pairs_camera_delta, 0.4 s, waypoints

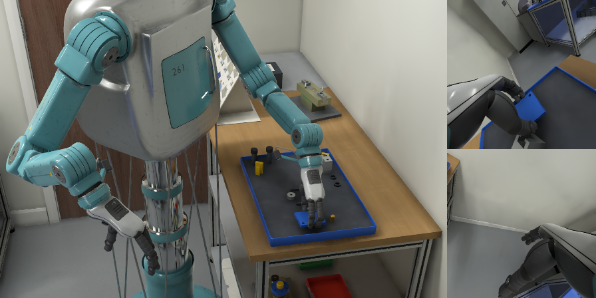R -188 217 1176, 1 85 52, 86 26 -44, 96, tips 15 -12 123, 21 106 124, 4 106 125. L 236 185 1595, 1 85 52, -21 -51 84, 54, tips 15 -11 124, 24 -80 125, 7 -79 125. Base. Camera 1888, -1 -85 -52

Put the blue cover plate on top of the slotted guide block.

R: position x=+0 y=+0 z=+0 | L: position x=+1 y=-58 z=-26 rotation rx=+0.0 ry=-1.2 rz=-0.8 grip=-15 thumb thumb_x=-1 thumb_y=-9 thumb_z=+0 index index_x=+0 index_y=+4 index_z=+0 middle middle_x=+0 middle_y=+5 middle_z=-1 | base forward=+0 left=+0 turn_left=+0.0
